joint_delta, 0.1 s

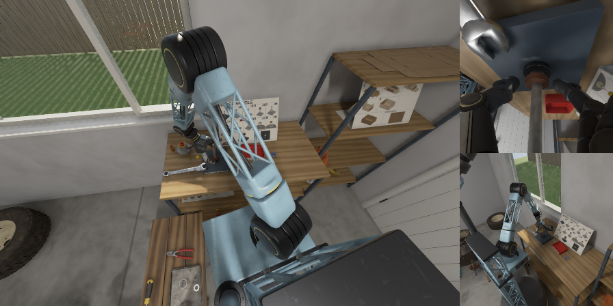R joints -21 41 -1 111 -24 53 65, 577 88 69, -22 -44 -87, 90 -44 0, 54, tips 0 -40 176, 30 124 157, 0 38 178, -30 124 157. Torso joints 531. Camera 10 179 854, 57 -20 -80, -33 -94 0

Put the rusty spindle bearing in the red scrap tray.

R500501500501499497500499t500500500i500500500m500500500r500500500
